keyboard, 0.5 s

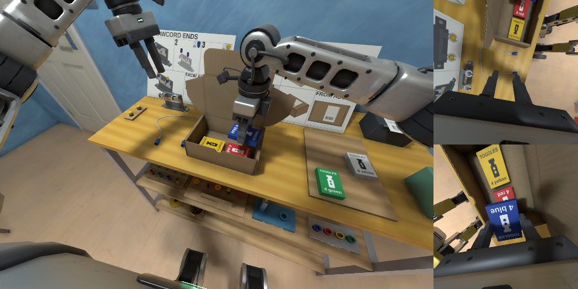R 81 284 313, 0 100 -1, 45 1 89, 55. L -171 161 434, 23 97 -8, -33 0 -94, 32. Base. Head 12 47. Camera 399, 0 73 68, 100 0 0

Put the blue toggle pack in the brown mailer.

R> a46 f2 w23 q6 x8
